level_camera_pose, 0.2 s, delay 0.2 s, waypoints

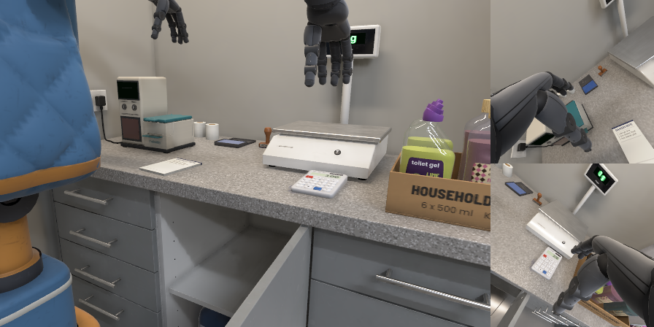R 140 5 655, 0 100 1, 49 -1 87, 96, tips 17 -13 122, 29 106 124, 6 107 125, -18 107 121. L -218 -106 1035, 0 100 0, -49 0 -87, 96, tips 17 13 122, 29 -106 123, 6 -107 125, -18 -107 121. Camera 1173, 0 25 97, 100 -1 0
R535501414500600501549499587096t500500500i500500500m500500500r500500500 L445473509500600500451500413096t500500500i500500500m500500500r500500500

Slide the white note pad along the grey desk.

R539503422509598518545480587096
